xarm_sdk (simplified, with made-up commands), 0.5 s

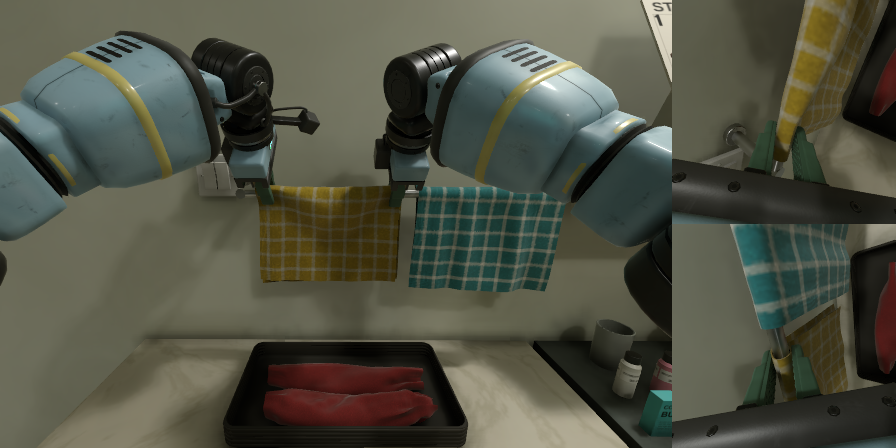R 754 -105 1167, 65 -1 -76, -76 1 -65, 19. L 751 122 1172, 65 0 -76, -76 0 -65, 19. Base. Head 0 15. Camera 241 0 1250, 97 0 -26, 0 -100 0
right.set_servo_cartesian([754.4, -104.6, 1167.1, -139.6, 0.0, -90.6])
right.set_gripper_position(145)
left.set_servo_cartesian([751.3, 121.5, 1172.3, -139.1, -0.1, -90.0])
left.set_gripper_position(145)
base.move(0.0, 0.0, 0.0)
head.move(0.1, 14.9)

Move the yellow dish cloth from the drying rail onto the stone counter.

right.set_servo_cartesian([750.1, -104.6, 1173.9, -139.5, 0.0, -90.6])
right.set_gripper_position(125)
left.set_servo_cartesian([747.1, 121.8, 1176.9, -138.9, -0.2, -90.0])
left.set_gripper_position(130)
base.move(-0.2, 0.1, 0.0)
